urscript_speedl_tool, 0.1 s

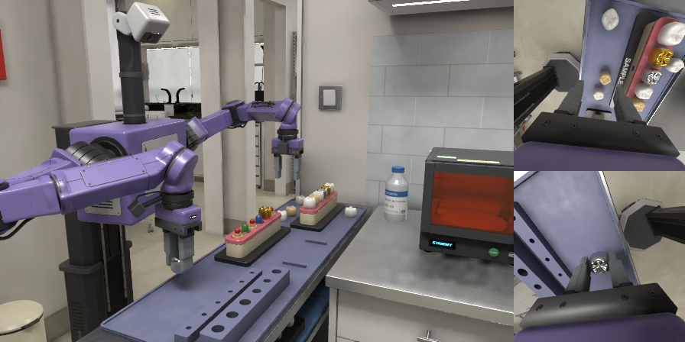R -166 370 831, -1 100 -1, -76 0 66, 35. L 98 307 1368, 0 100 0, 89 0 -45, 55. Base. Camera 445, 0 21 98, 100 1 0

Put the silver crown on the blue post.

speedl(in_tool([-0.230, 0.029, -0.059, -0.06, 0.00, -0.24]), a=5) # right
rq_move(255) # right
speedl(in_tool([0.000, 0.000, 0.000, 0.00, 0.00, 0.00]), a=5) # left
rq_move(106) # left
set_base([0.000, 0.000, 0.00])
